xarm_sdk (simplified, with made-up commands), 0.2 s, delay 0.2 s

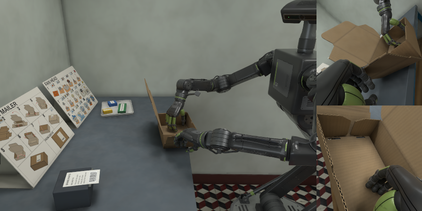R 559 -76 22, -16 -4 -99, 67 73 -14, 49, tips 15 14 124, 22 79 125, 4 78 125, -13 80 122, -28 82 109. L 543 232 75, 37 -32 -87, -45 76 -47, 11, tips 16 -37 122, 21 -62 124, 4 -64 124, -13 -68 121, -28 -70 109. Base. Camera 610 1115 605, 5 -93 -36, -100 -4 -2
right.set_servo_cartesian([559.4, -76.2, 21.8, -172.0, -5.4, 136.8])
right.set_gripper_position(436)
right.move_thumb(15.3, 14.4, 124.4)
right.move_index(21.5, 78.9, 125.2)
right.move_middle(3.9, 78.4, 124.6)
right.move_ring(-12.7, 79.9, 121.7)
right.move_little(-27.7, 81.7, 109.3)
left.set_servo_cartesian([543.3, 232.3, 74.6, -151.7, 7.7, -145.4])
left.set_gripper_position(95)
left.move_thumb(16.2, -37.3, 121.5)
left.move_index(20.9, -61.8, 123.8)
left.move_middle(3.8, -64.3, 123.9)
left.move_ring(-12.7, -68.0, 121.3)
left.move_little(-27.5, -70.3, 109.3)
base.move(0.0, 0.0, 0.0)

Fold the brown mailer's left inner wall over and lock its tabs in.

right.set_servo_cartesian([556.1, -78.5, 8.0, -169.9, -6.2, 136.7])
right.set_gripper_position(526)
right.move_thumb(15.4, 14.7, 124.4)
right.move_index(21.3, 79.6, 125.3)
right.move_middle(3.0, 98.6, 128.5)
right.move_ring(-12.6, 80.7, 121.7)
right.move_little(-27.5, 81.5, 109.5)
left.set_servo_cartesian([565.9, 176.5, 118.1, -150.5, 13.8, -154.8])
left.set_gripper_position(235)
left.move_thumb(15.5, -26.3, 123.9)
left.move_index(20.5, -67.7, 125.2)
left.move_middle(3.9, -67.1, 124.9)
left.move_ring(-12.7, -67.6, 121.2)
